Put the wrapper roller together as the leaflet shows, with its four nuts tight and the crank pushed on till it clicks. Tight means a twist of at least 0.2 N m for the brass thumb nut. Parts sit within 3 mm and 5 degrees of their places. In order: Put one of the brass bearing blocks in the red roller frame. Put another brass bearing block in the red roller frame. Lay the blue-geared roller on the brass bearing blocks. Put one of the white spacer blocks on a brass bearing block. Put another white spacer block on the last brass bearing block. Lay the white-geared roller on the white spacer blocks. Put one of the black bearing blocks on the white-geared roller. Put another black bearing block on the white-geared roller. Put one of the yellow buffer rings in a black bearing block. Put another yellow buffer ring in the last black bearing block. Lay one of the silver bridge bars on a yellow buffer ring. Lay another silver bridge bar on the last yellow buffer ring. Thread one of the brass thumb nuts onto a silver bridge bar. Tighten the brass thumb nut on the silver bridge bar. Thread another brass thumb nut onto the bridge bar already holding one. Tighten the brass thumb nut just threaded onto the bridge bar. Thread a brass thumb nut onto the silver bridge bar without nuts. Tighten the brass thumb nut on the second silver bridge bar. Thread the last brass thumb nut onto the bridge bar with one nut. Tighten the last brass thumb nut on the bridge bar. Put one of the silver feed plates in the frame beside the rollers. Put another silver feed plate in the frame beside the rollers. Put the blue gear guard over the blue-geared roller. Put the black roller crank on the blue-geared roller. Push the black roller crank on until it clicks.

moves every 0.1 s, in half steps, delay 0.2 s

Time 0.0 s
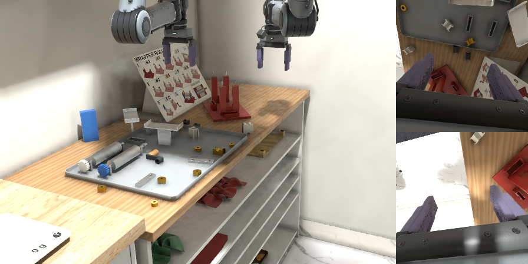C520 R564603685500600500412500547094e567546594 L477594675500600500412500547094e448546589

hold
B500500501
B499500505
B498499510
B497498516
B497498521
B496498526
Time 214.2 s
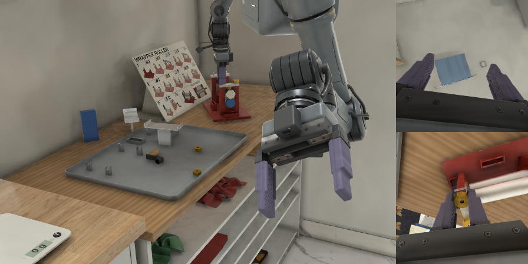C520 R517624719500600500520500598024e554491702 L528574379489554416581456461094e574588494

R500500498500608500500
R498500498500608500500
R498500498500608500500e523520497
R498500498500608500500
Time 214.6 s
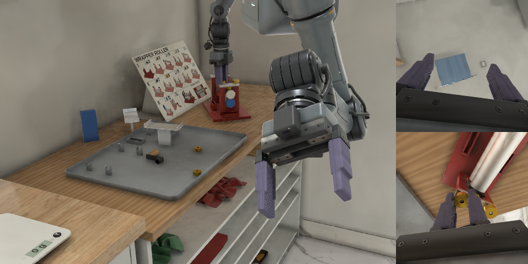C520 R517624719500600500586500551024e558495701 L529574379489554416581456461094e574588494

R498500498500608500500e524522495
R498500498500608500500
R498500498500608500500e522526494
R498500498498608500500
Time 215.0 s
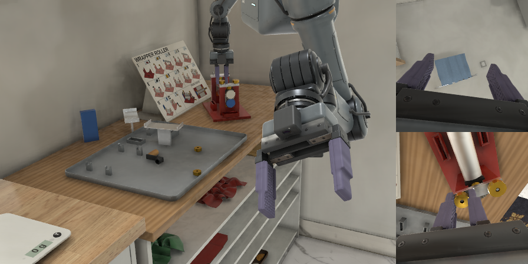C520 R517624719500600500598500480024e564500700 L529574379489554416581456461094e573589494

R498500498498608500500
R498500498500608500500e522530492
R496500497500608500500
R496500499500608500500
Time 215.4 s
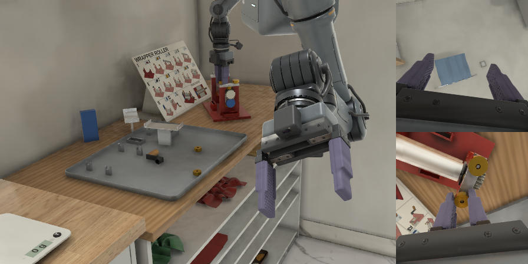C520 R517624719500600500542500409024e569505699 L528574379489554416581456461094e573588494

R496500499500608500500e520530490
R496500499500608502500
R496500499500608502500e517536489
R496500499500608502500
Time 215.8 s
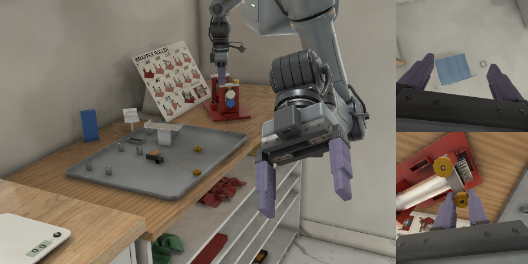C520 R517624719500600500461500408024e572512697 L529574379489554416581456461094e574588494

R496500499500608502500
R496500499500598500500e515530489
R498500500500580500500
R498500500500554500500
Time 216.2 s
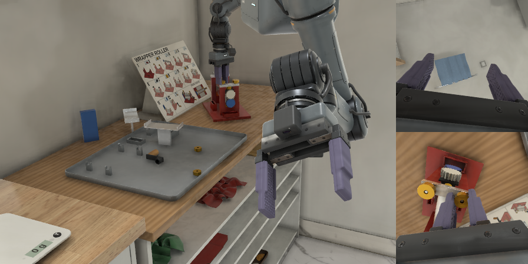C520 R517624719500600500407500464024e575519695 L529574379489554416581456461094e574588494

R498500500500524500500
hold
hold
R498500500500500500515
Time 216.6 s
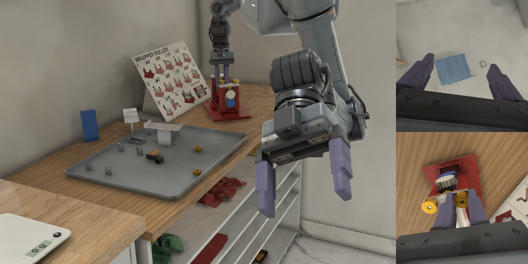C520 R517624719500600500401500488024e576521694 L529574379489554416581456461094e574588494

R498500500500500500509
hold
hold
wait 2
R500500500500494500500
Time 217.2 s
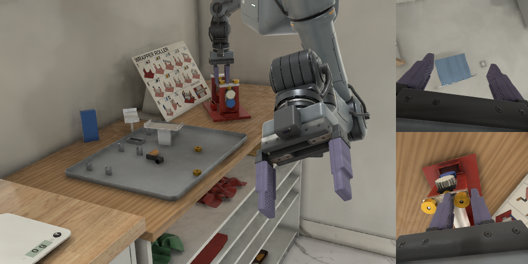C520 R516624719500600500401500488033e576521694 L528574379489554416581456461094e574588494

R500500500500472500500e500498500
R500500500500444500500
R502500500500420500500
R502500500500402500500e490470510
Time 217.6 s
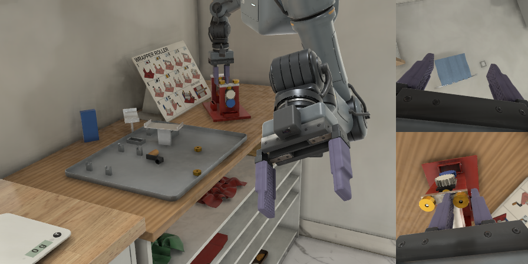C520 R516624719500600500406500466033e576520694 L528574379489554416581456461094e574588494

R500498500500394502500
R500498500500390502500
R500500502500390500500e482470510
R500500500500392500500
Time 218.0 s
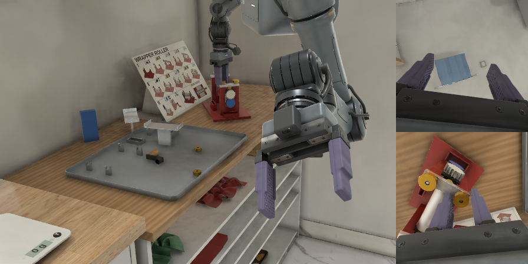C520 R517624719500600500468500405033e573512697 L529574379489554416581456461094e573589494

R500500500500392500500
R500500500502394500500e480472508
R498500500500392502500
R500500500500392500500e482474507
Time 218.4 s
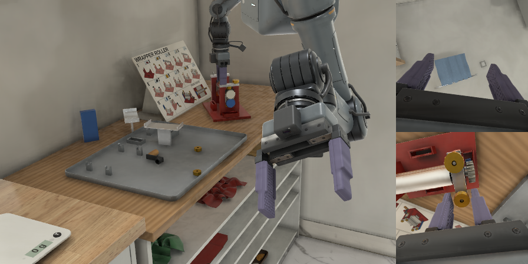C520 R516624719500600500548500412033e568505699 L528574379489554416581456461094e574588494

R502500500502392500500
R500500500500392500500e483478505
R500500500500392500500
R500500500500392502500
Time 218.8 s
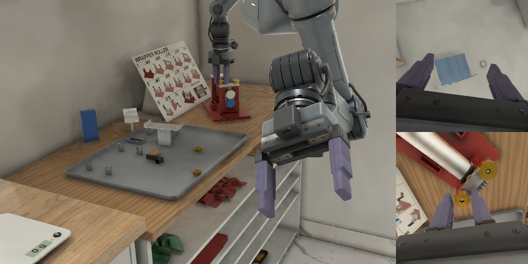C520 R517624719500600500594500467033e564500700 L529574379489554416581456461094e574588494

R500500500500392500500e481478504
R500500500500392500500
R500500500500392500500
R500500500500392500500e483486503
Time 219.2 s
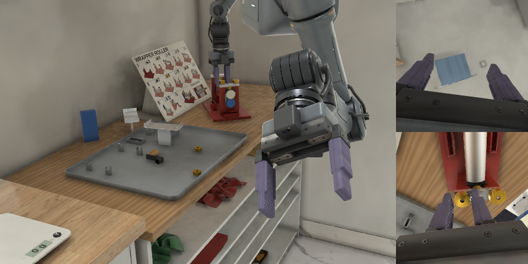C520 R516624719500600500588500548033e559495701 L529574379489554416581456461094e574588494

R500498500500392502500
R500500500500392502500
R500500500500392500500
R498500500500392500500e479488502
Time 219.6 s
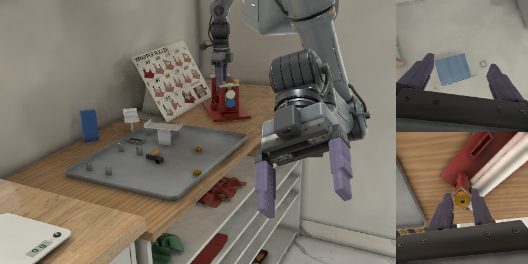C520 R517624719500600500524500597033e554491702 L529574379489554416581456461094e574588494

R500500500500392500500
R502500500500396500500e484490501
R500500500500412502500
R500500500500432500500
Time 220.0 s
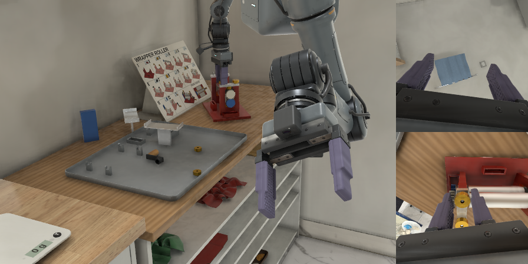C520 R517624719500600500445500583033e549489702 L529574379489554416581456461094e574588494

R500500500500462500500
R500500500500488500500
hold
R500500502500500500467
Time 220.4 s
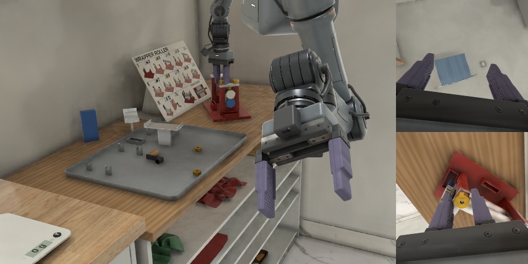C520 R517624719500600500421500561033e547488702 L528574379489554416581456461094e574588494

hold
hold
hold
hold
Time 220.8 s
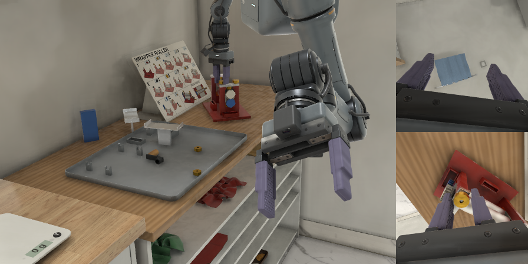C520 R517624719500600500421500561025e547488702 L528574379489554416581456461094e574588494

hold
R498500500500506500500
R498500500500528500500
R498500500500554500500e516508499
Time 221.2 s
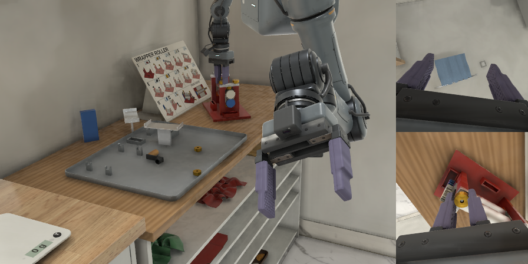C520 R517624719500600500424500565024e547488702 L529574379489554416581456461094e574588494

R498500500500582500500
R498500500500600500500
R500500500500606500500e523512499
R498500500500608500500
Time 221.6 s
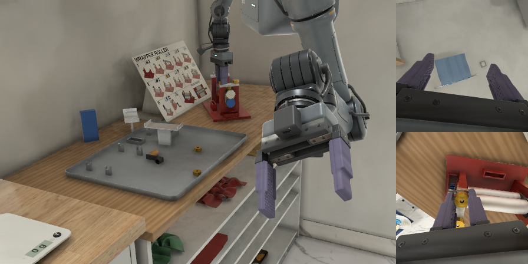C520 R517624719500600500469500595024e551489702 L529574379489554416581456461094e574588494

R498500500500608500500
R498500500500608500500e525516497
R498500500500608500500
R498500500500608500500
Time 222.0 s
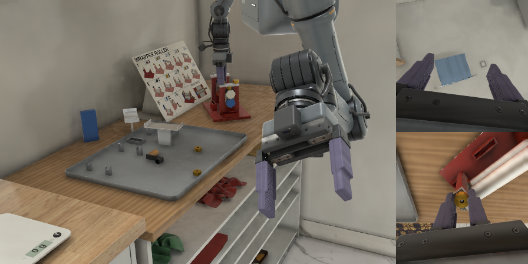C520 R517624719500600500558500581024e556493702 L529574379489554416581456461094e574588494

R498500500500608500500e523520497
R498500500500608500500
R498500498500608500500
R498500498500608500500e524522495
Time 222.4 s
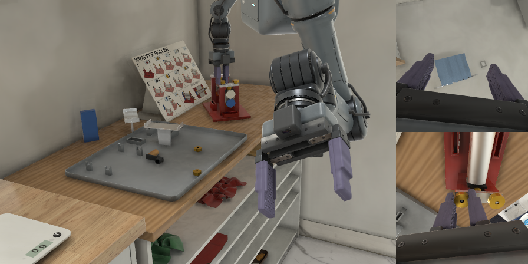C520 R517624719500600500598500522024e561497701 L529574379489554416581456461094e574588494

R498500498498608500500
R498500500498608500500e522524494
R498500500498608500500
R498500500500608500500e518530493
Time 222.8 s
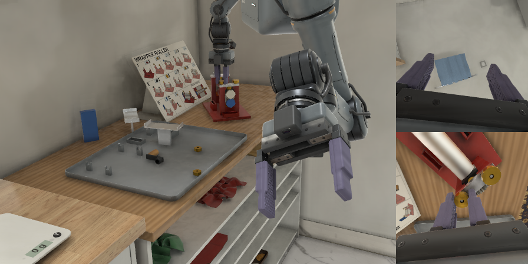C520 R517624719500600500582500443024e565502700 L529574379489554416581456461094e574588494

R498500500500608500500
R498500500498610500500e518528491
R498500500498610500500
R498500500500608500500e520530490
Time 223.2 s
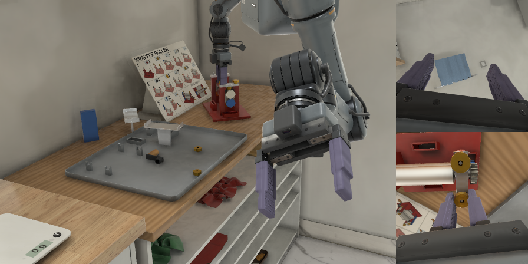C520 R517625719500600500501500400024e570508698 L529574379489554416581456461094e574588494

R498500500500608500500
R498500500500606500500e517534489
R498500500500608500500
R498500500500606500500e513536488
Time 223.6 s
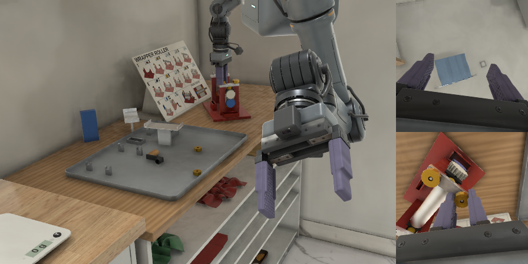C520 R517625719500600500435500424024e574515696 L529573379489554416581456461094e573589494

R498500500500590500500
R498500500500568500500
R498500500500538500500
hold
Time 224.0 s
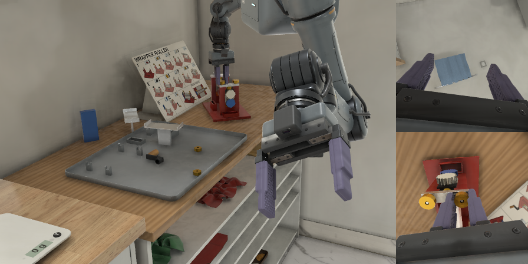C520 R517625719500600500401500485024e576521694 L529574379489554416581456461094e574588494

hold
R498500500500500500515
R498500500500500500509
hold
hold
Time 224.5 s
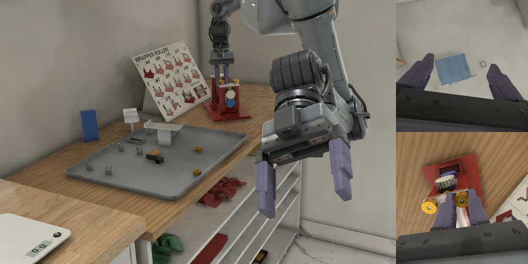C520 R517625719500600500401500488024e576521694 L529574379489554416581456461094e574588494

hold
hold
R502500500500494500500
R500500500500474500500
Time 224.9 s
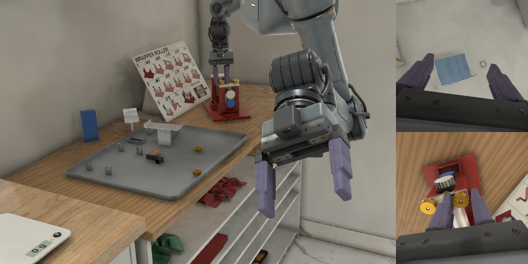C520 R516625719500600500401500487033e576521694 L529574379489554416581456461094e574588494

R500500500500448500500e497488504
R500500500500424500500
R500500500500408500500
R500498500500402500500e485470511
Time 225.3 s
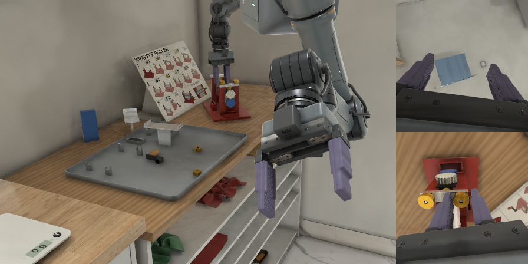C520 R517625719500600500417500445033e575518695 L529574379489554416581456461094e574588494

R500498500500400502500
R500500500500400502500e488474508
R502500500500400500500
R500500500500400500500
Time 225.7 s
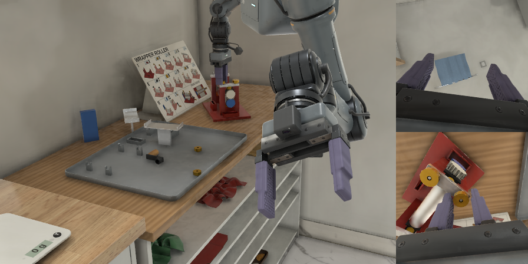C520 R517625719500600500479500402033e572511697 L529574379489554416581456461094e574588494

R500500500500400500500e482476509
R500500500500400500500
R500500500500400500500
R500500500500400500500e482476507
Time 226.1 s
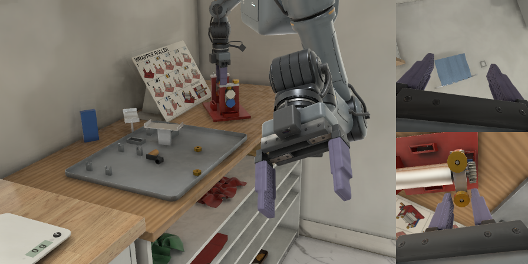C520 R517625719500600500553499415033e568505699 L529574379489554416581456461094e574588494

R500500500500400502500 Le498502502
R500500500500400502500
R500500500502400500500
R500500500502400500500e481480504
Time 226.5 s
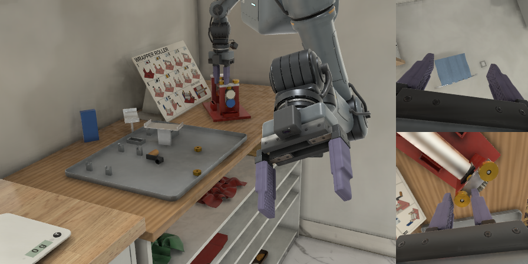C520 R517625719500600499595500467033e564500700 L529574379489554416581456461094e574588494

R500500500500400500500
R500500500500402500500
R500500500500402500500e483484503
R500500500500400500500
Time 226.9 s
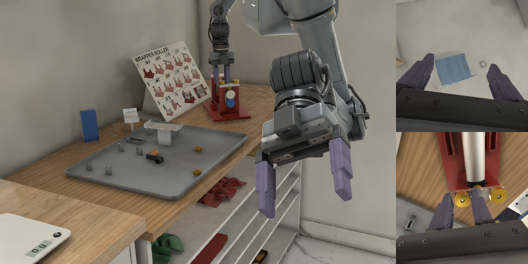C520 R517625719500600500591500542033e558495701 L529574379489554416581456461094e574588494

R500500500500398500500
R500500500500400500500e481484502
R500500500500404500500
R500500500500418502500
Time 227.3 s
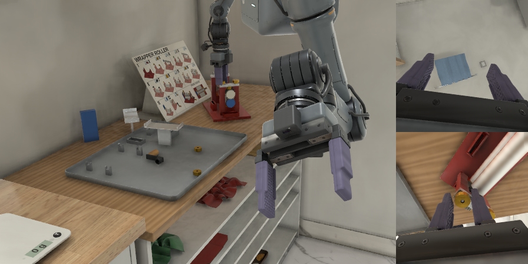C520 R517625719500600500535500594033e554492702 L528574379489554416581456461094e574588494

R500500500500436500500e492492500
R500498500500464500500
R500500500
hold
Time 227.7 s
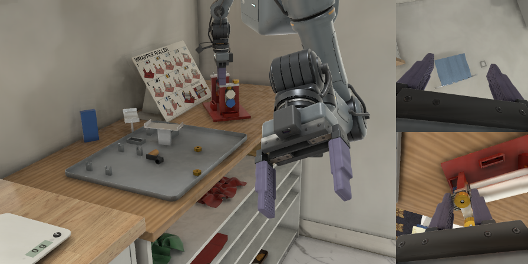C520 R516625719500600500487500599033e552490702 L528574379489554416581456461094e574588494

R500500500500500500467
hold
hold
hold
hold
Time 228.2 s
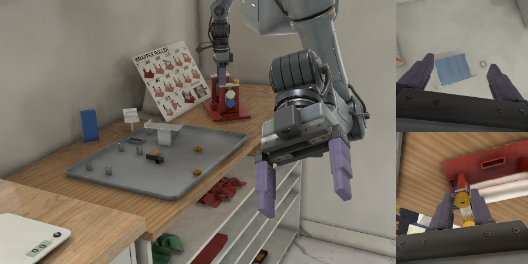C520 R516625719500600500487500599025e552490702 L528574379489554416581456461094e574588494

hold
R500500500500504500500
R500500500500526500500
R500500500500554500500
R500500500500580500500e521512498
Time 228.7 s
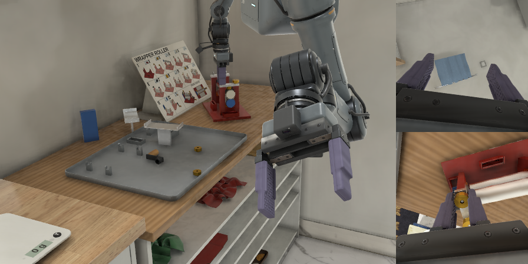C520 R516625719500600500491500600024e552490702 L528574379489554416581456461094e574588494

R500500498498596500500
R500500498498602500500
R500500498500604500500e523516497
R500500498500606500500
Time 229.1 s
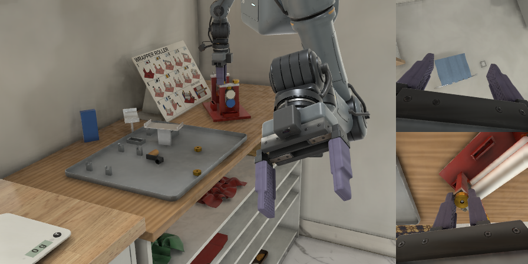C520 R516625719500600500560500580024e556493702 L528574379489554416581456461094e574588494

R500500498498604500500
R500500498500604500500e526520495
R499500496500606500500
R499500496500606500500
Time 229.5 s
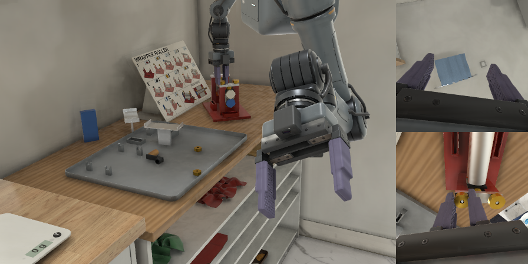C520 R517625719500600500599500512024e561497701 L528574379489554416581456461094e574588494

R498500498500604500500e522522494
R496500497500604500500
R496500497500604502500e524524493
R496500497500604502500
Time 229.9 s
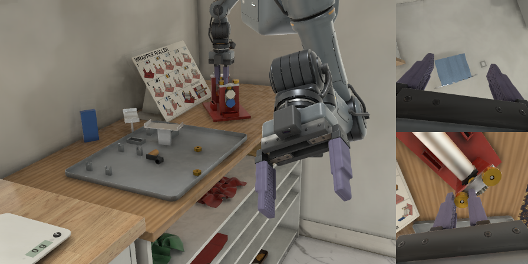C520 R517625719500600500583500444024e565502700 L529574379489554416581456461094e573589494

R496500497500604502500e522530490
R496500497500604502500
R496500499500604502500e518532491
R496500499500604502500
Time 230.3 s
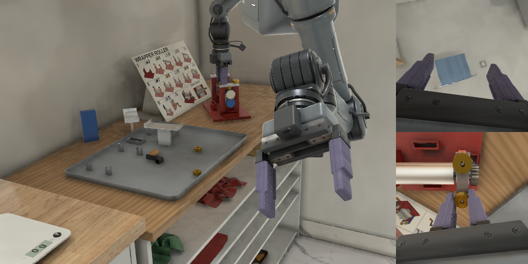C520 R517625719500600500507500400024e570508698 L529574379489554416581456461094e574588494

R496500499500602500500e518530490
R496500499500586500500
R496500499500568500500
R496500501500538500500
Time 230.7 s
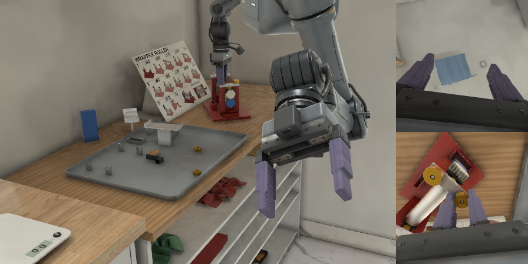C520 R517625719500600500444500417024e574514696 L529574379489554416581456461094e574588494

hold
hold
R496500501500532502500e505518495
R496500501500556500500
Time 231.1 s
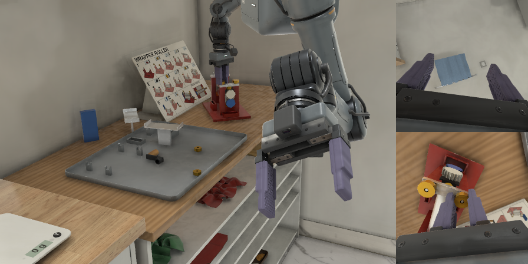C520 R517625719501600500426500433024e574515696 L529574379489554416581456461094e574588494

R496500501500540500500
hold
R496500501502504502500
hold
